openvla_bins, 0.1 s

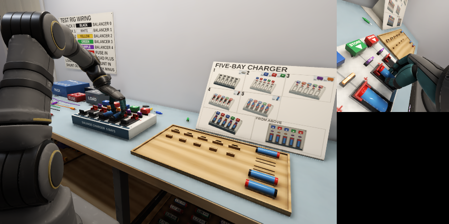R -194 7 715, -1 94 35, 89 17 -42, 13, tips 12 26 104, 18 52 105, 4 52 105. Base. Camera 1130, 3 -95 -32

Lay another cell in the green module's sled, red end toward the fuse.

128 129 128 127 128 128 1 128 128 128 128 128 128 128 128 128 128 128 128
